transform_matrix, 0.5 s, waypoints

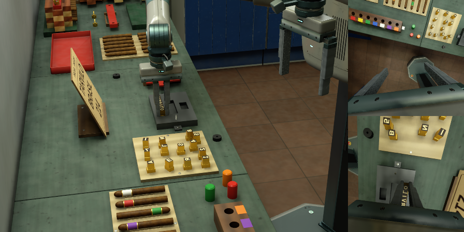R 563 -273 38, 0 0 -100, 93 -37 0, 17. L 460 249 325, 0 0 -100, 0 -100 0, 128. Base. Camera 1361 1184 921, -44 -76 -48, -86 51 -3
right matrix: 0.367 0.930 0.000 0.563 0.930 -0.367 -0.001 -0.273 -0.001 0.000 -1.000 0.038; gripper: 0.017
left matrix: 1.000 0.001 -0.002 0.460 0.001 -1.000 -0.001 0.249 -0.002 0.001 -1.000 0.325; gripper: 0.128
base: 0.000 0.000 0.000

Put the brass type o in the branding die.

right matrix: 0.359 0.933 -0.001 0.562 0.933 -0.359 -0.001 -0.274 -0.001 -0.001 -1.000 0.038; gripper: 0.032
left matrix: 1.000 0.001 -0.002 0.460 0.001 -1.000 -0.001 0.248 -0.002 0.001 -1.000 0.325
